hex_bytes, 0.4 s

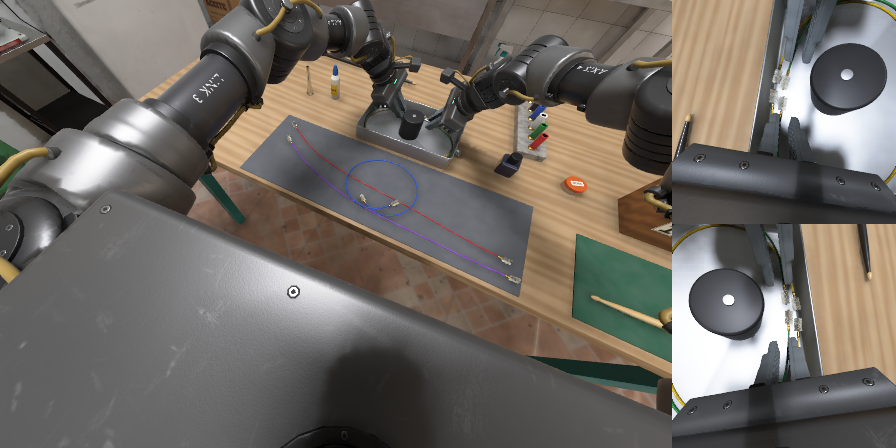R 288 465 578, -29 84 47, 38 -35 86, 14. L 201 464 630, 55 83 3, -49 35 -80, 14. Base. Camera 487, 0 89 45, 100 0 0

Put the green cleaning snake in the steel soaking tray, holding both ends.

80D7FB7BD7ED7E631BDFD8188047CB8087CACEFDFC800800800
